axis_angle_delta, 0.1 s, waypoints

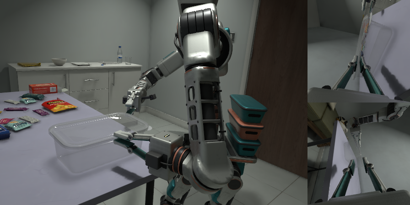R 393 377 837, -2 100 0, 0 0 100, 30. L 360 670 839, 86 -51 -1, -1 1 -100, 9. Camera 232 1264 1107, 7 -96 -26, -99 -9 6

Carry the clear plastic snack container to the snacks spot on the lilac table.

right position: 0.0 1.4 0.0; rotation: -0.97 -0.13 0.19 0.1
left position: 0.0 -3.5 -0.3; rotation: -0.06 0.48 -0.87 0.5; gripper: 0.7
